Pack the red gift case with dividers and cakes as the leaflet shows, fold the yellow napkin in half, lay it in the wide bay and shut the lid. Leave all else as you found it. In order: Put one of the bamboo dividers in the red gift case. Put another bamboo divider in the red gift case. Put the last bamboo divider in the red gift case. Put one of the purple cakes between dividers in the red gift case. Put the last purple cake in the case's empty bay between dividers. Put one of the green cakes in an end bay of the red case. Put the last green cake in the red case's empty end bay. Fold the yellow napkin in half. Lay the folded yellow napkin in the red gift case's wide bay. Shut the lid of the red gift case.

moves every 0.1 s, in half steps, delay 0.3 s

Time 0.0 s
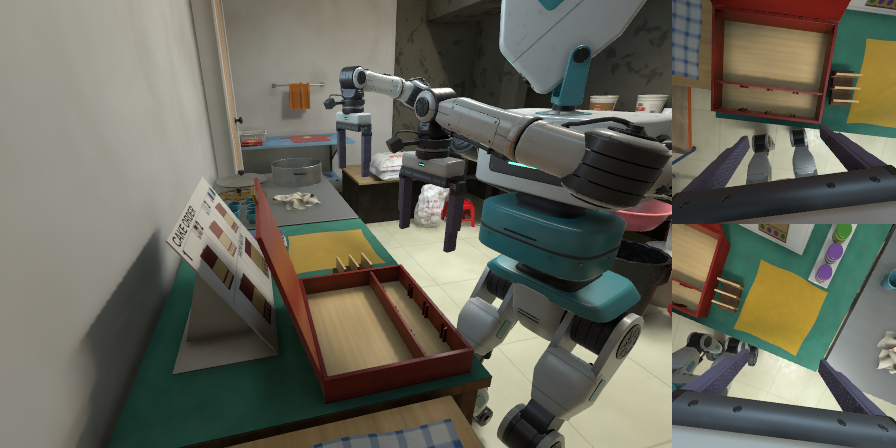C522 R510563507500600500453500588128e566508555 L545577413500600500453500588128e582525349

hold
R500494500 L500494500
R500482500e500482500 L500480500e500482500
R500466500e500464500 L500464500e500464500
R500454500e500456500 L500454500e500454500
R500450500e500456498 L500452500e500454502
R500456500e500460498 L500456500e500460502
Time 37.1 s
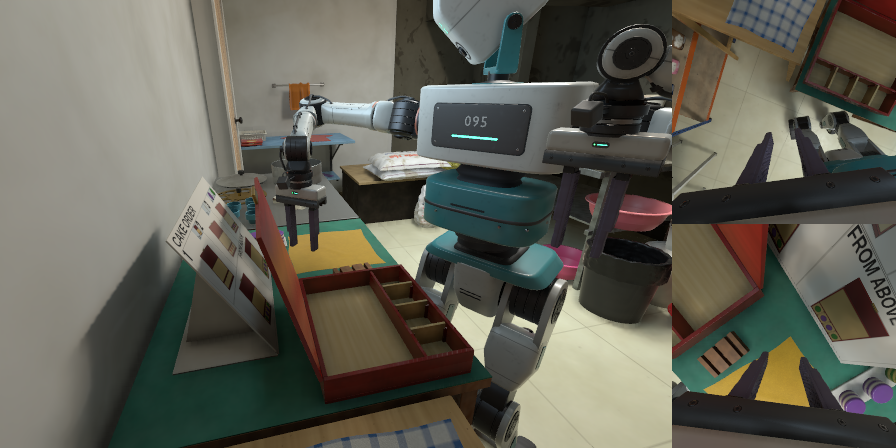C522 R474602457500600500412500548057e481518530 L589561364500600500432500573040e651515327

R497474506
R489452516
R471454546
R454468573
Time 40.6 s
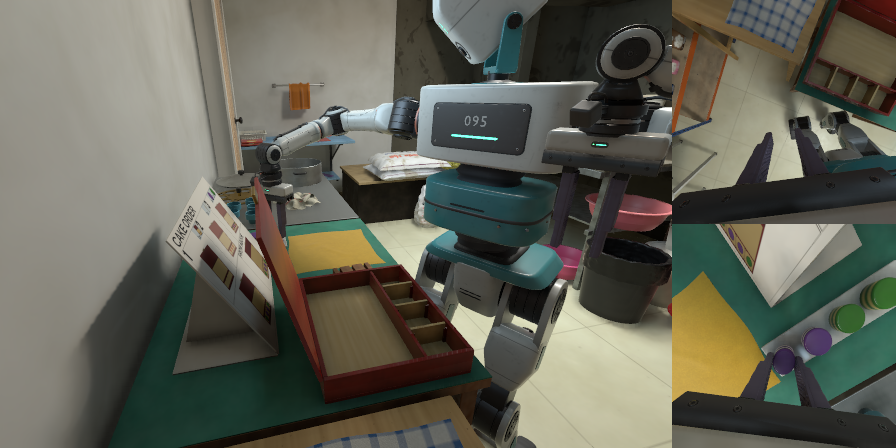C522 R447613501500600500412500548038e500528551 L589561364500600500432500573040e651515327

R518430479
R534434459
R552454434e488502490
R568478413
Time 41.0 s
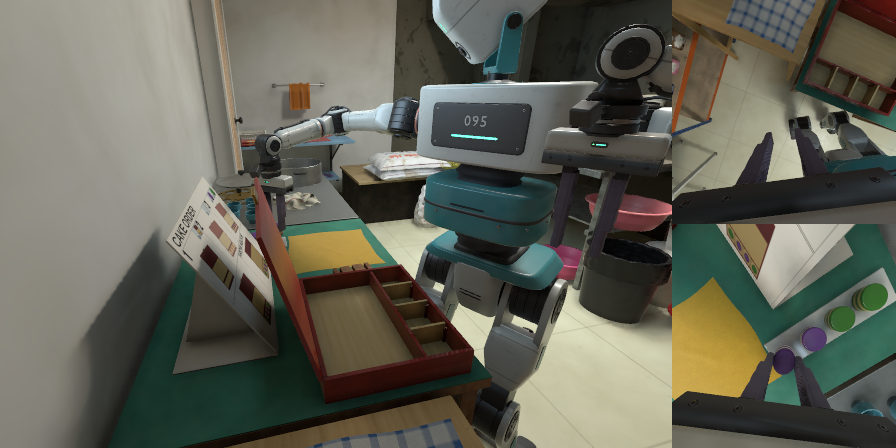C522 R449603499500600500412500548038e501528552 L589561364500600500432500573040e651515327

R576492406
R578500404
R578498404
R578494402
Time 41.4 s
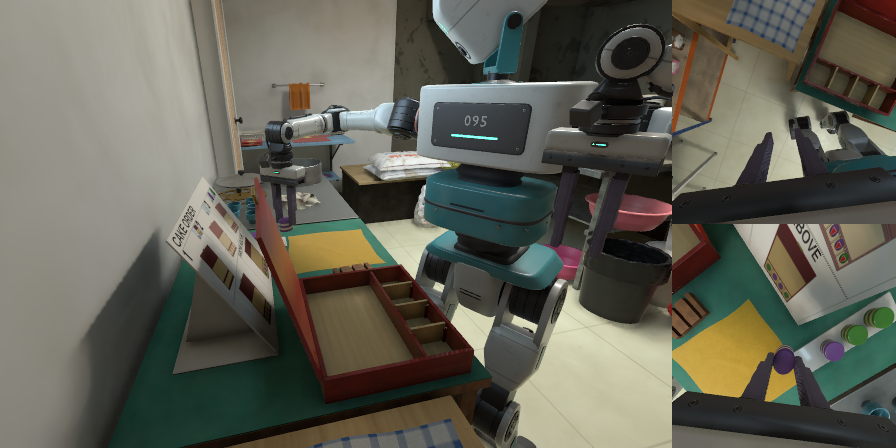C522 R462596481499600501413499548037e496526548 L589561364500600500432500573040e651515327

R577490402
R577486402e441456410
R577484402e446452395
R577482402e454454384
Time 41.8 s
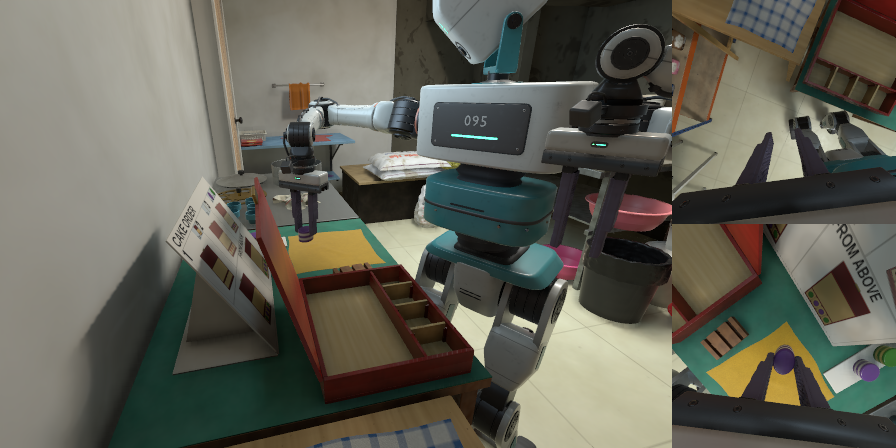C522 R479595460499600501413499548037e483519534 L589561364500600500432500573040e651515327

R578484402e464462374
R578486402e477464368
R578488402e489468366
R577490402e504474365
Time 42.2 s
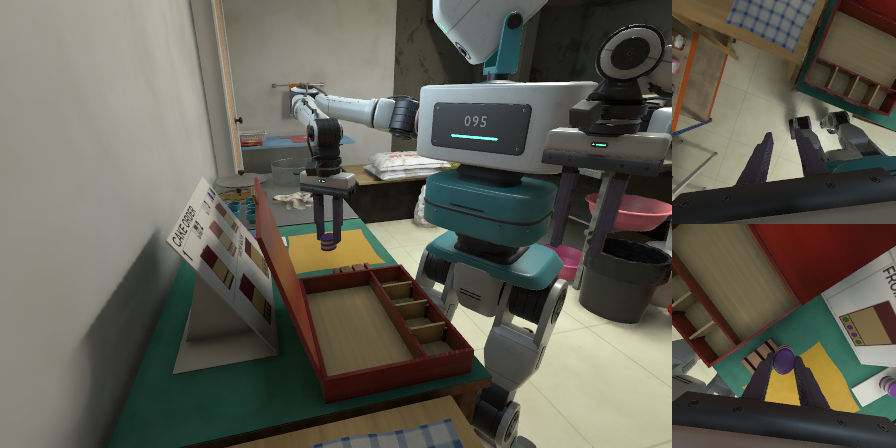C522 R496591438499600501412499548037e473509508 L589561364500600500432500573040e651515327

R579496400e514484366
R580502403e525494370
R582510403e537502373
R582520407e544510382
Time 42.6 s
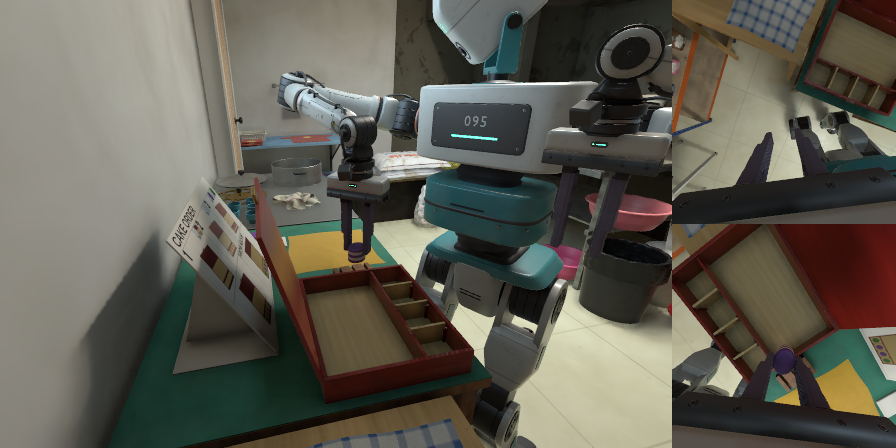C522 R513589417499600501412499548037e473503477 L589561364500600500432500573040e651515327

R575526412e550518393
R567532421e548522411
R551536440
R533534461
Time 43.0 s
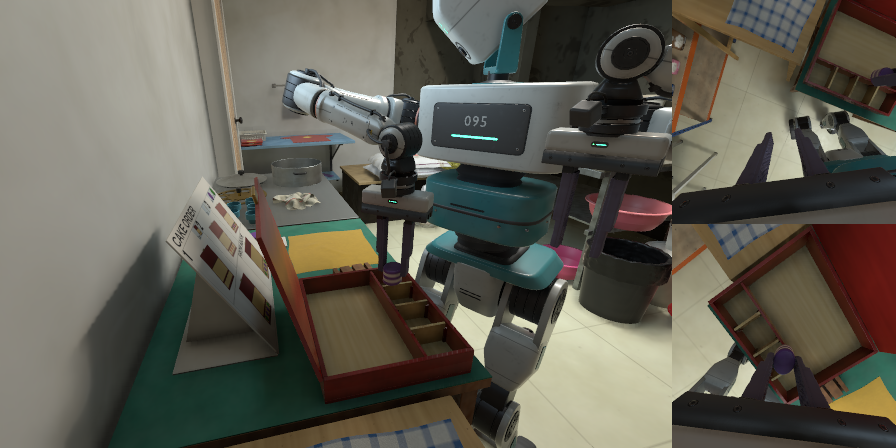C522 R530593397499600501412499548037e482504450 L589561364500600500432500573040e651515327

R516522480
hold
hold
hold
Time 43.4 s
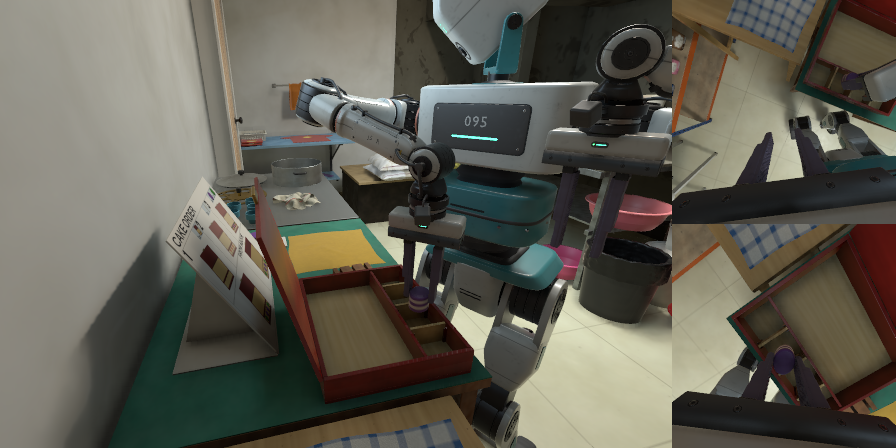C522 R538599388500600501412499548037e489509439 L589561364500600500432500573040e651515327

R498518500
R498536500
R500542500
R500540498
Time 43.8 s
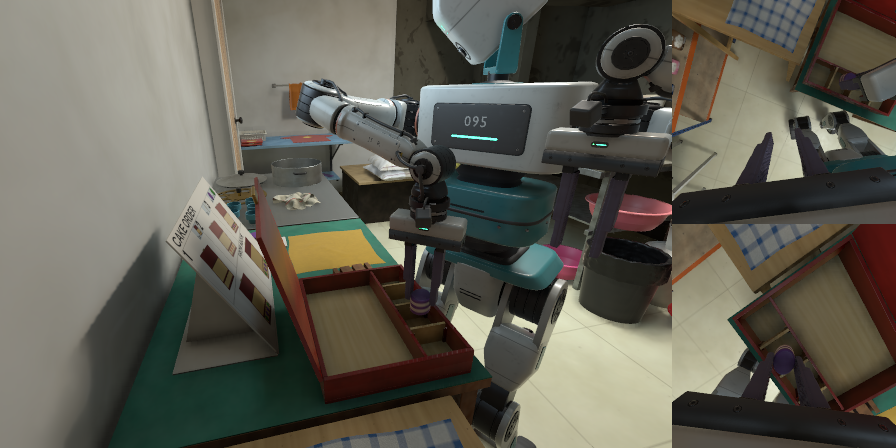C522 R538601388500600500412500548037e489510439 L589561364500600500432500573040e651515327

R502538500
R500534500
R500520498
R500506500500500500514
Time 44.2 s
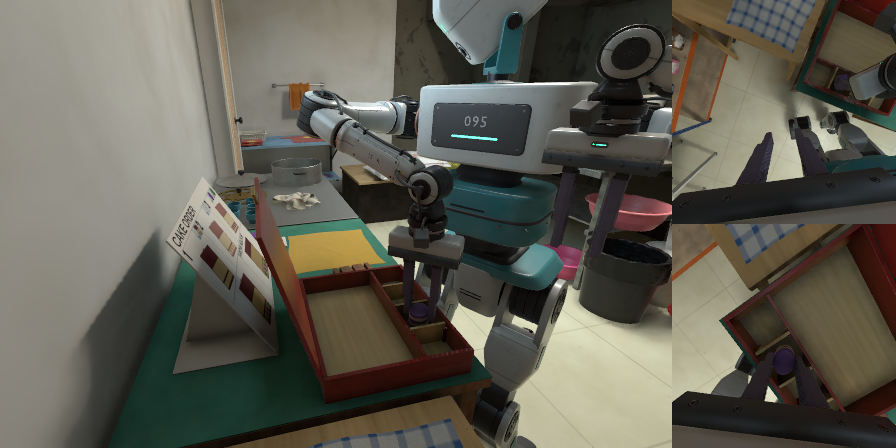C522 R538610388500600500412500548037e489515438 L589561364500600500432500573040e651515327

hold
hold
hold
hold
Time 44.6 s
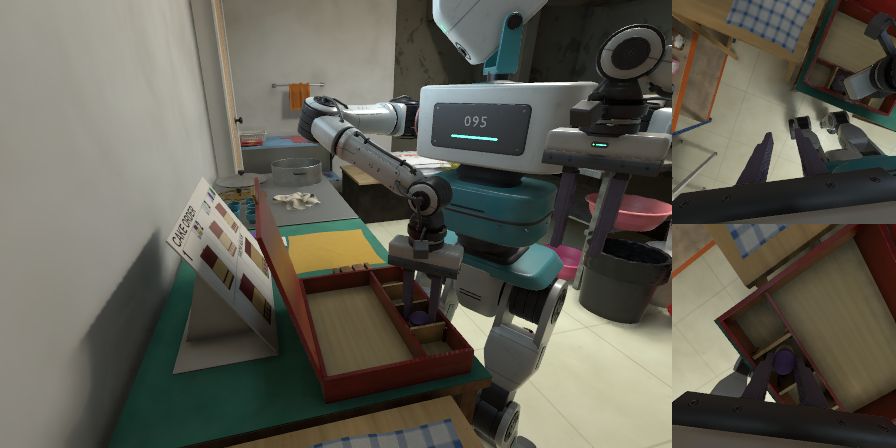C522 R538613388500600500412500548043e489517437 L589561364500600500432500573040e651515327

hold
R500472500e499476504
R495442503
R480430521
R460436542500500500506
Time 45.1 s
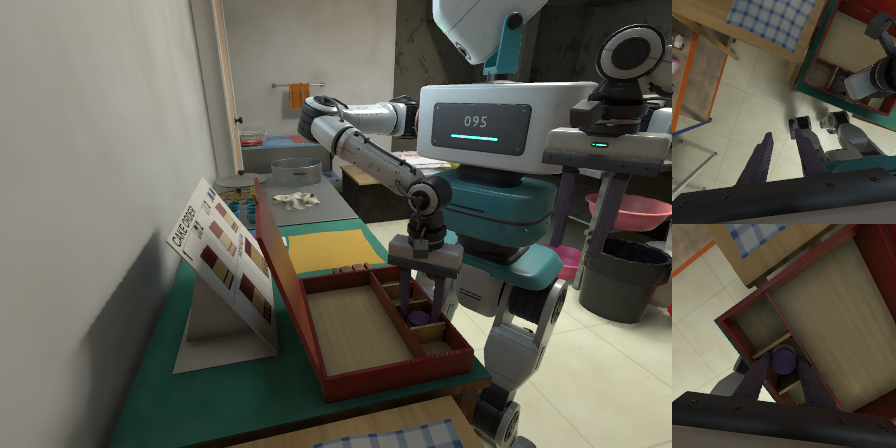C522 R538610388500600500412500548051e489515438 L589561364500600500432500573040e651515327

R436460564
R416484581e443482604
R411498590e447490616
R411502590e456498622
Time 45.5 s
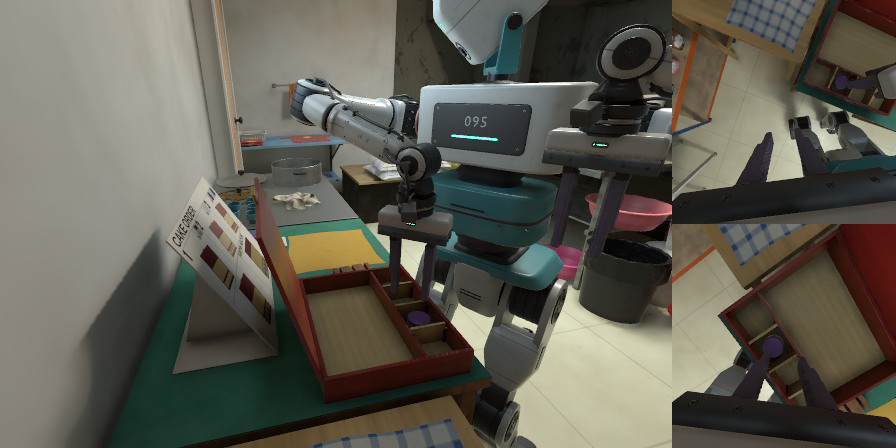C522 R529597397500600499413500548051e481507450 L589561364500600500432500573040e651515327

R411504590e468504624
R409504589e479506630
R409504589e490512632
R409502589e503516631
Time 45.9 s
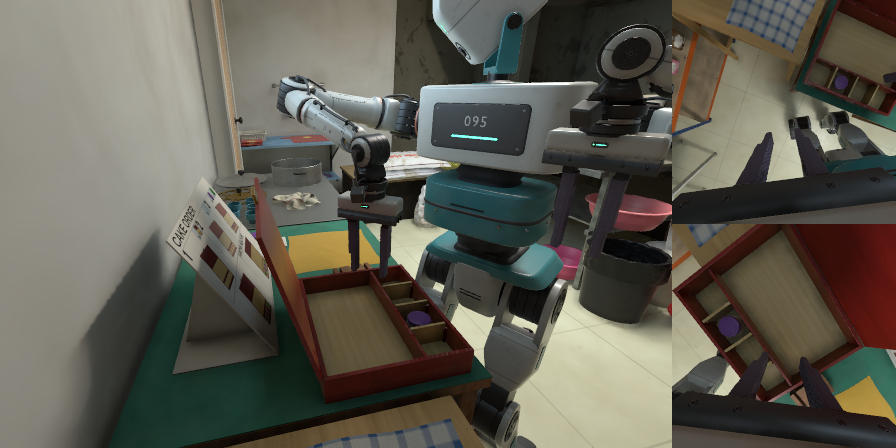C522 R510597417500600499413501548057e472506478 L589561364500600500432500573040e651515327

R409502589e514520624
R408504591e525522620
R409504589
R409502589
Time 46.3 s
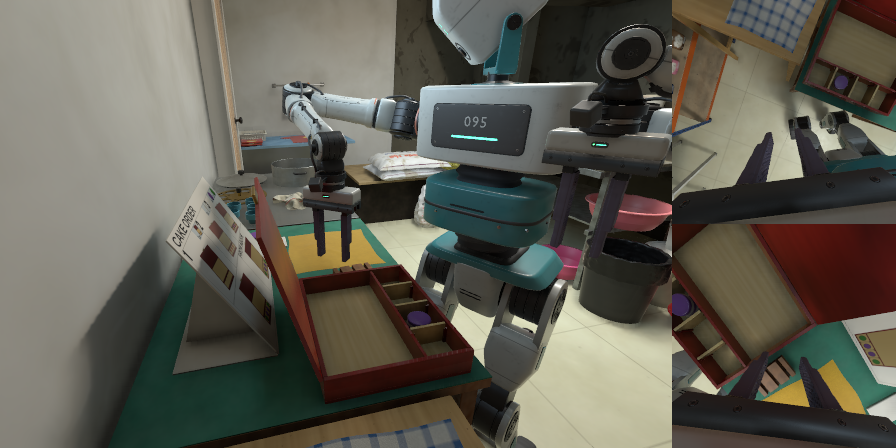C522 R490598437500600499413501548057e472510508 L589561364500600500432500573040e651515327

R407502589
R407502589
R406502591
R406502591
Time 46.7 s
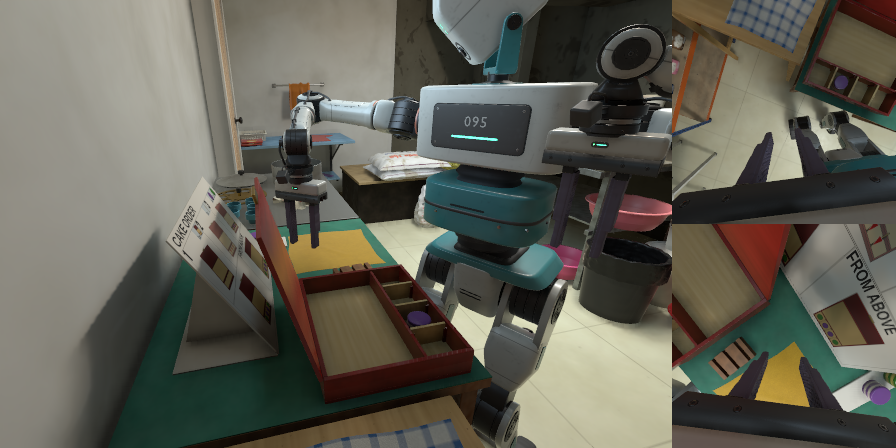C522 R470598457501600499412501548057e481517530 L589561364500600500432500573040e651515327

R407502589
R407504589
R410506585
R419508579
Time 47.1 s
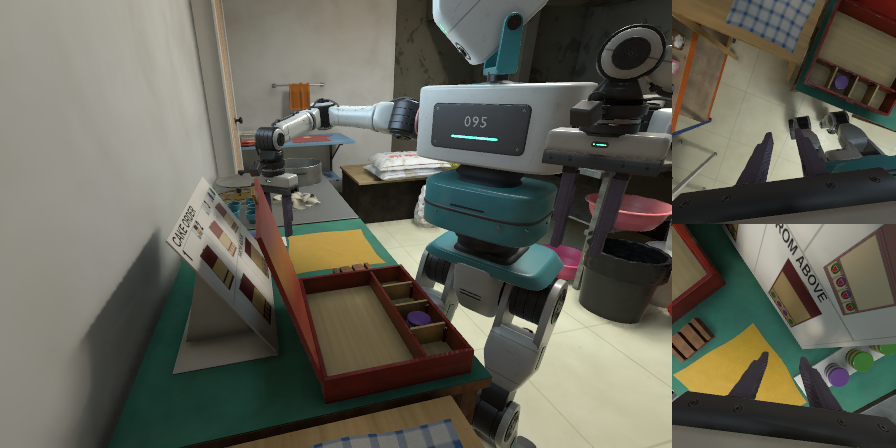C522 R450599477501600499412501548057e489522541 L589561364500600500432500573040e651515327

R436516560
R456522539
R476514518
R491504504
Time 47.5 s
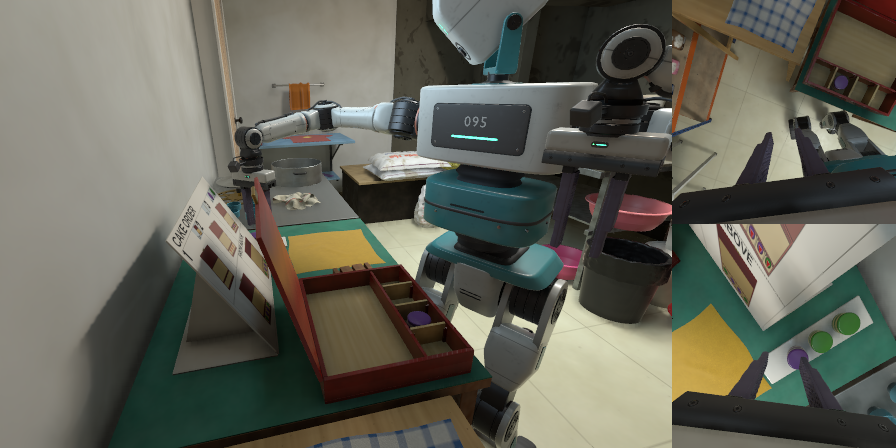C522 R433601494501600499413501548057e490523542 L589561364500600500432500573040e651515327

hold
hold
R500520502500500500500
R501540506
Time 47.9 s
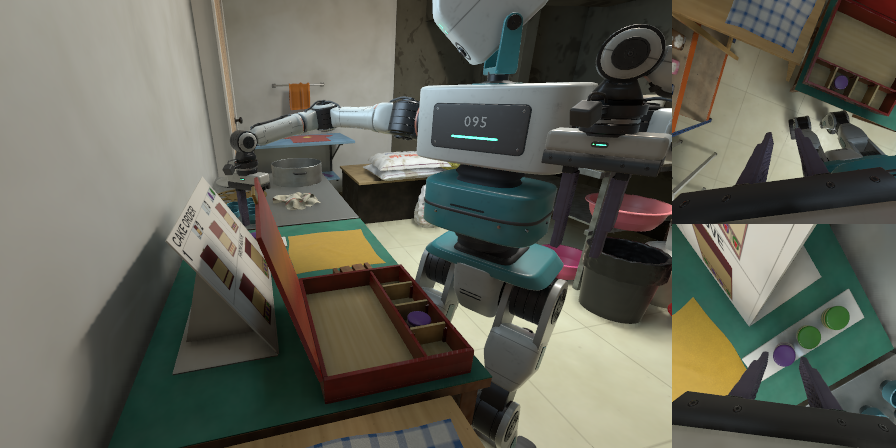C522 R431603497500600500412500548057e489523542 L589561364500600500432500573040e651515327

R501546504
R500540500
R498524498
hold
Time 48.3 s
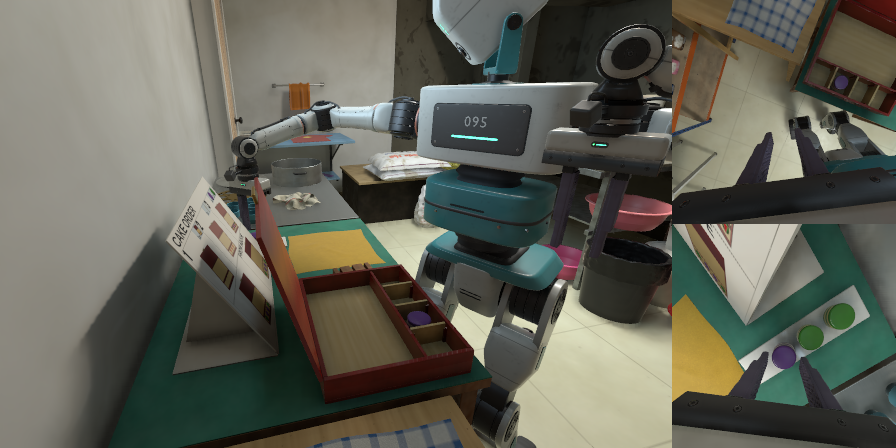C522 R431610498500600500412500548057e489523541 L589561364500600500432500573040e651515327

hold
R500498502500500500479
hold
R500500500
hold
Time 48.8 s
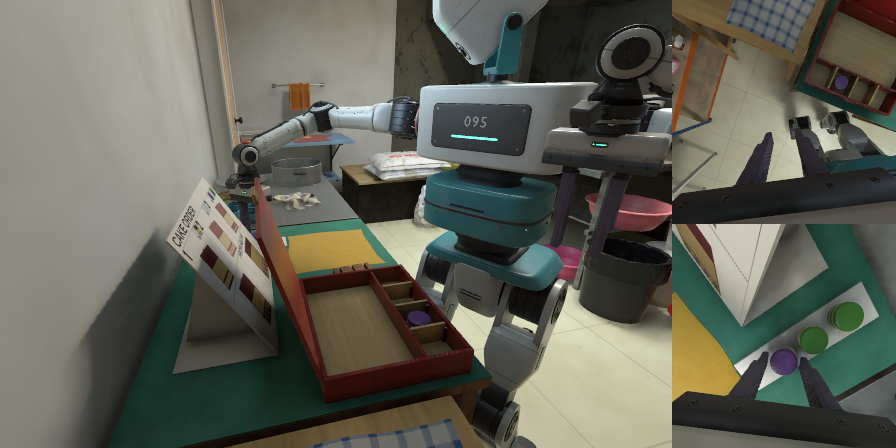C522 R431613497500600500412500548057e488523540 L589561364500600500432500573040e651515327

hold
hold
hold
hold
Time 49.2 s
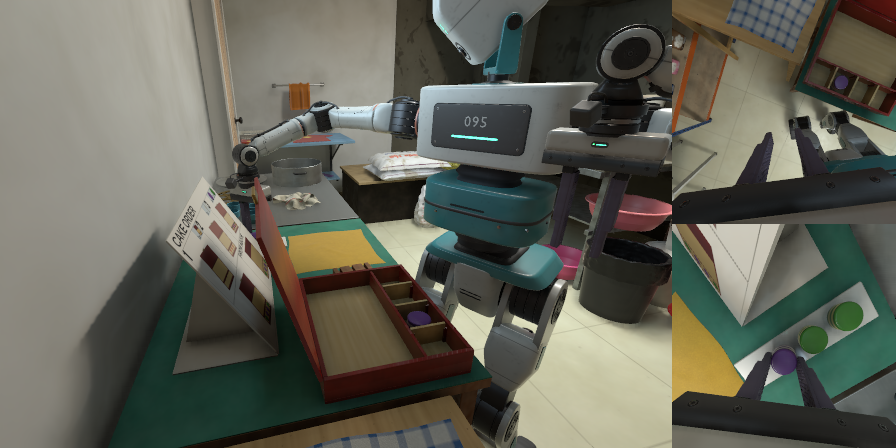C522 R431613497500600500412500548042e488523540 L589561364500600500432500573040e651515327

hold
R500470500500500500496
R505438497
R524426482
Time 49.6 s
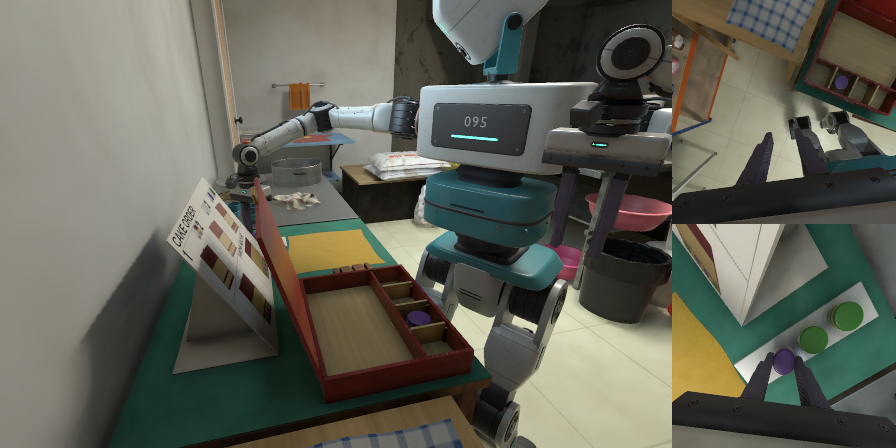C522 R431613497500600500412500548038e488523540 L589561364500600500432500573040e651515327

R545432465
R571456444
R590482429
R600496420500500498496
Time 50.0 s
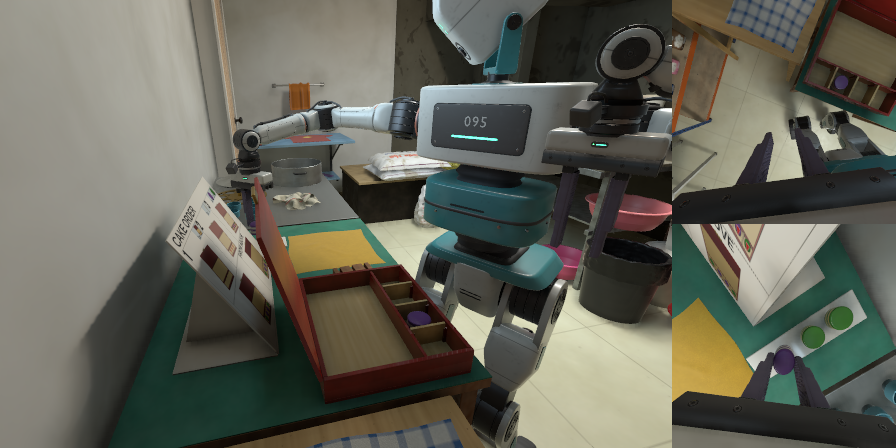C522 R436599493499600500412500548037e491524544 L589561364500600500432500573040e651515327

R600498418498500498509
R598494416
R598490416
R597486414e459476448 Le500500502
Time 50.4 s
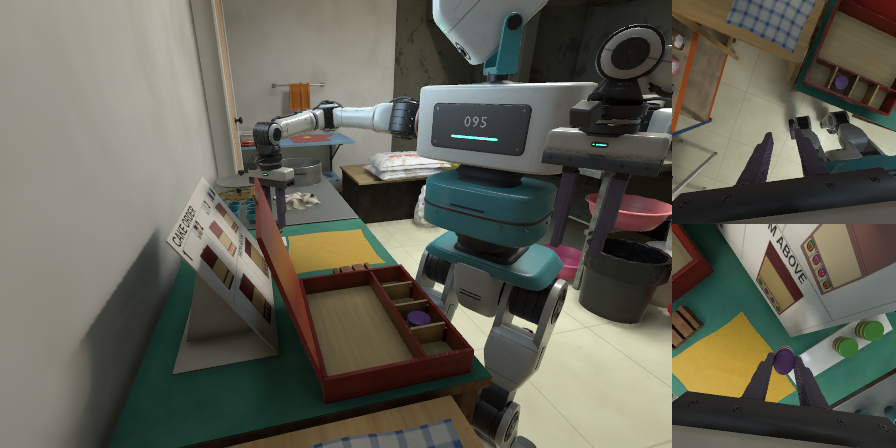C522 R456596476499600500412499548036e491523543 L589561364500600500432500573040e651515327

R595484411e453464433
R574484430e461474436
R539494466e482490466
hold
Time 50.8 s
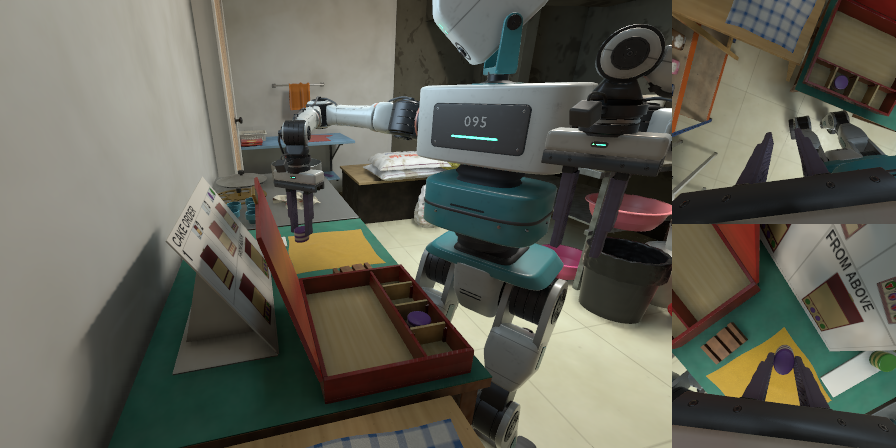C522 R479592455499600500412499548036e482518532 L589561364500600500432500573040e651515327

hold
hold
R512478488
R527460472
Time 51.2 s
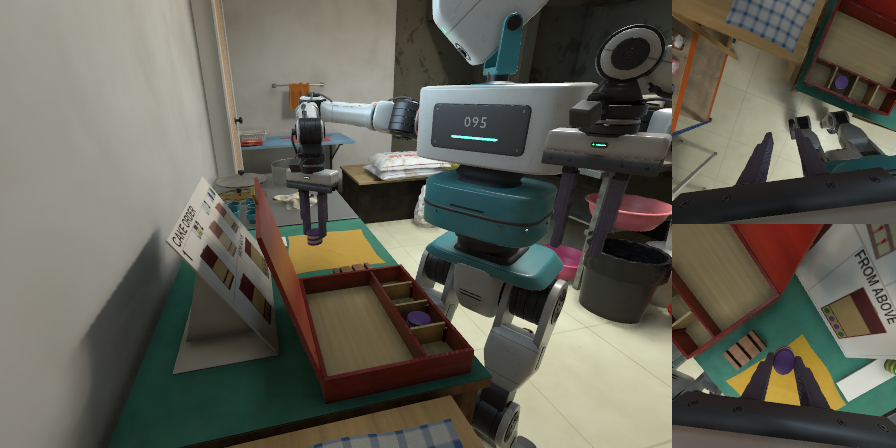C522 R482592453500600500412500548037e480517528 L589561364500600500432500573040e651515327

R550470448
R570490429
R581504421e468468385
R585508420e478466374
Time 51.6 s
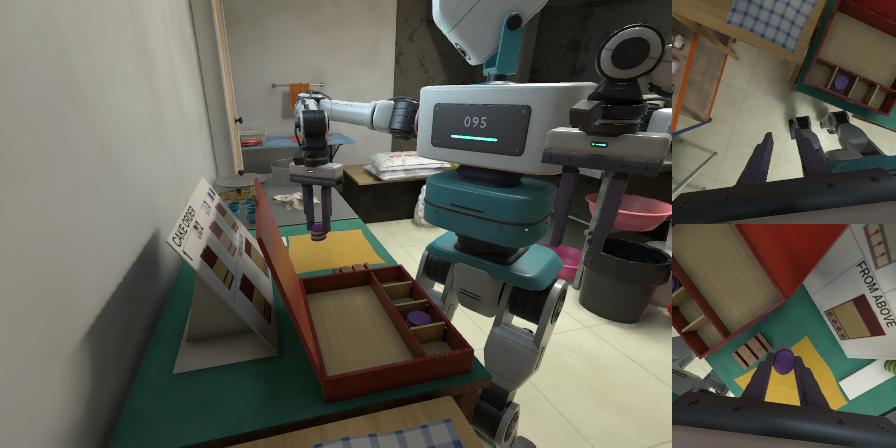C522 R488586447500600499412500548037e477513521 L589561364500600500432500573040e651515327

R589508423
R591508423
R591512425
R589516424e523494370
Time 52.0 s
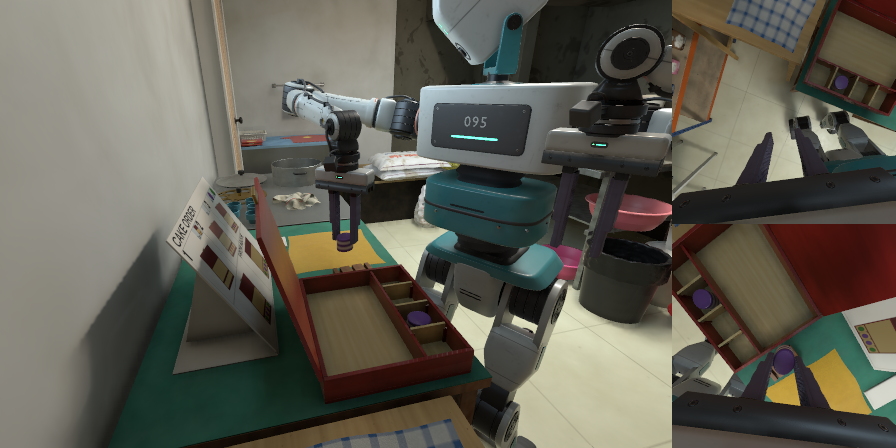C522 R507587429499600500412499548037e471506494 L589561364500600500432500573040e651515327

R582528429e532502380
R571538442
R550542458
R529538475
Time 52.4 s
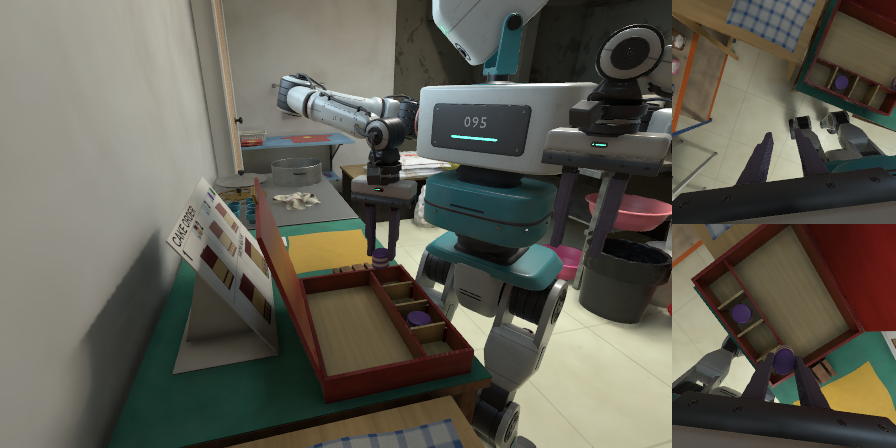C522 R526592413499600500412499548037e475505464 L589561364500600500432500573040e651515327

R510524488
hold
R500500500
hold
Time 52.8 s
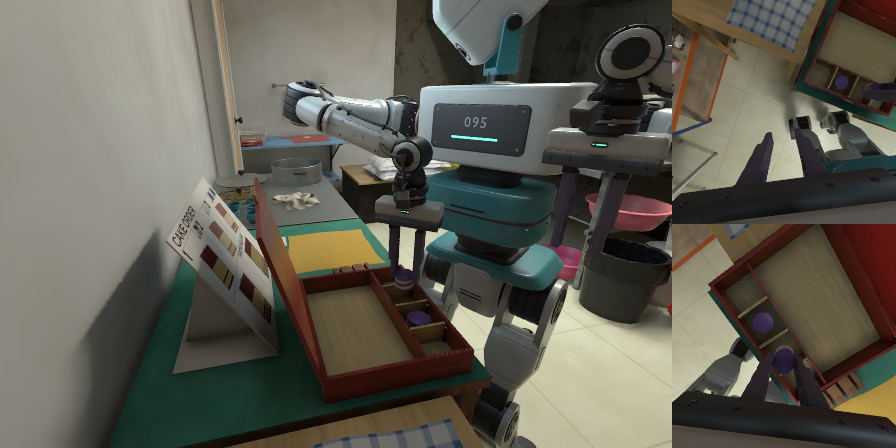C522 R534599407500600500412500548037e479510453 L589561364500600500432500573040e651515327

R500502500
R500516500
R500534502
R500542500
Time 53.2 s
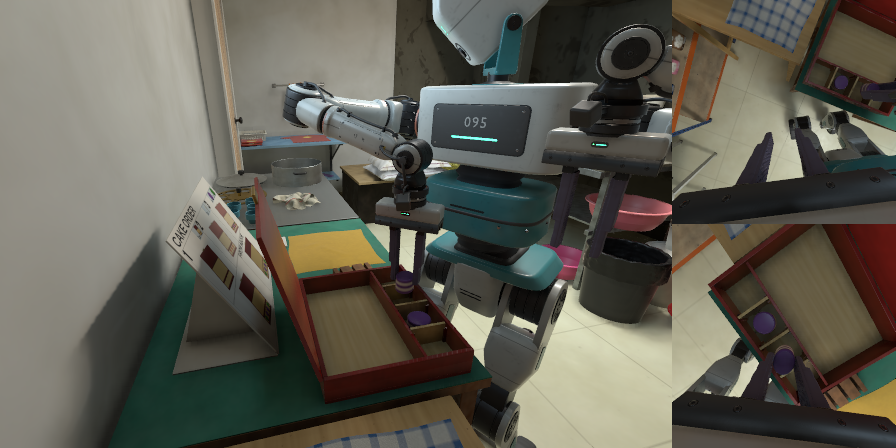C522 R534599406500600499412500548037e479510454 L589561364500600500432500573040e651515327

R500542500
R500538500
R500534500
R500520500
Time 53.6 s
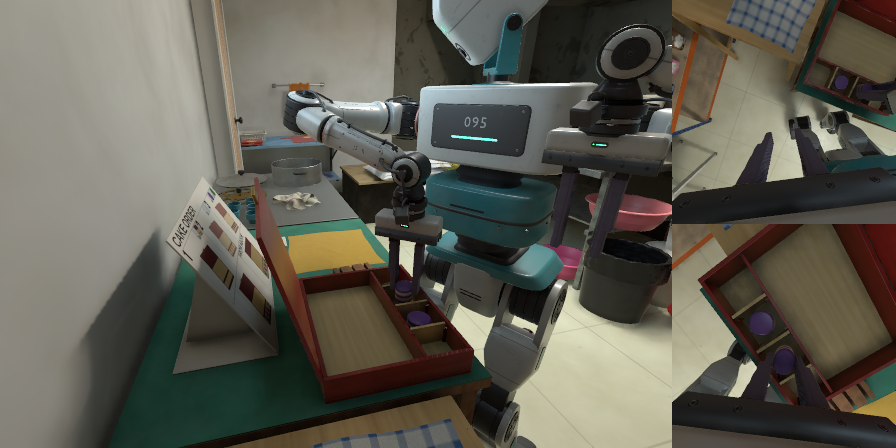C522 R534609407500600500412500548037e479515452 L589561364500600500432500573040e651515327

R500506500502500500514
hold
hold
hold
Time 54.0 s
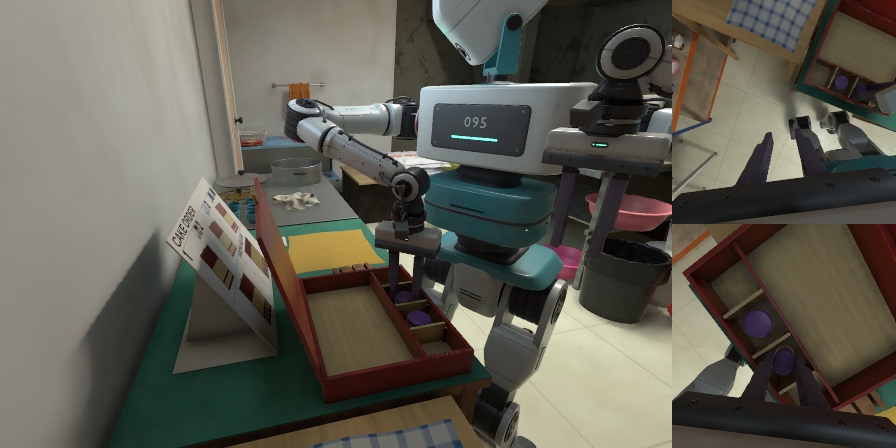C522 R534613407500600500412500548037e480518451 L589561364500600500432500573040e651515327

hold
hold
R500472502e497476508
R495444503e493460517
R478434518e485460538
